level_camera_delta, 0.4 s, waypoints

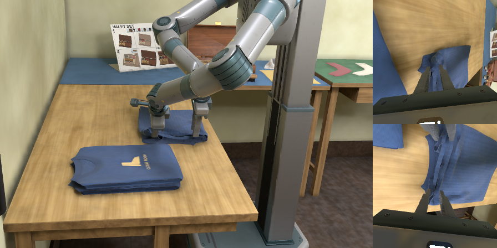R 69 660 1595, -5 94 35, -13 -35 93, 29. L -90 657 1568, -9 76 64, -11 -65 75, 29. Base. Camera 710, 2 37 93, 100 -5 0

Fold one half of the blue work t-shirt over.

R500464500483500497500 L500465502474500496500 B500500500
